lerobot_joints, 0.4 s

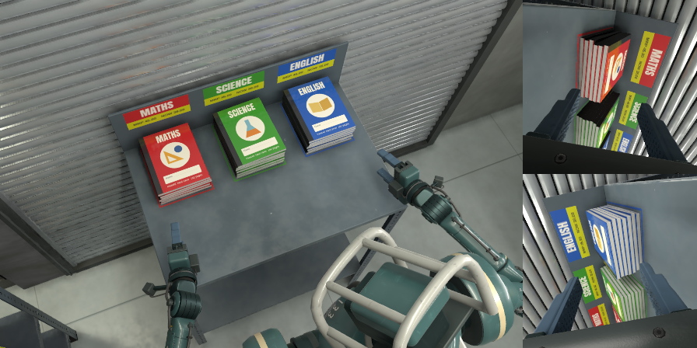R joints -15 45 1 128 19 -36 -63, 477 -297 1024, 93 16 -34, -33 -5 -94, 66. L joints -15 51 -2 128 14 -34 -54, 477 298 1023, 92 -17 -34, 34 -6 94, 66. Torso joints 485. Base. Camera -15 287 2302, 41 -18 -90, -37 -93 2
{"right_j1.pos": -15.1, "right_j2.pos": 44.9, "right_j3.pos": 0.6, "right_j4.pos": 127.8, "right_j5.pos": 18.5, "right_j6.pos": -36.0, "right_j7.pos": -62.7, "right_grip.pos": 60, "left_j1.pos": -15.0, "left_j2.pos": 50.5, "left_j3.pos": -2.2, "left_j4.pos": 127.7, "left_j5.pos": 14.1, "left_j6.pos": -34.4, "left_j7.pos": -54.1, "left_grip.pos": 60, "t1.pos": 484.5, "forward.pos": 0.0, "left.pos": 0.0, "turn_left.pos": 0.0}

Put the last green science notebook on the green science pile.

{"done": true}
